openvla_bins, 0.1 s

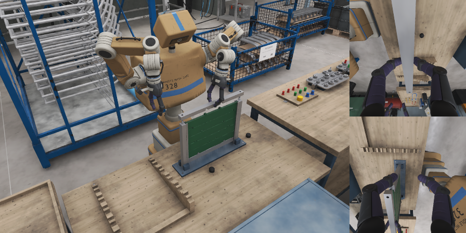R -82 -31 1193, 5 82 57, -53 -47 71, 45, tips 0 -31 146, 0 31 146. L 191 -68 1280, -17 88 45, 52 47 -71, 19, tips 0 18 145, 0 -18 146. Base. Camera 1779, -5 -82 -57

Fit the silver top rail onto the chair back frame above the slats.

128 128 128 128 128 128 92 128 128 128 128 128 128 128 128 128 128 128 128 9 128 128 128 128 128 128 128 128 128
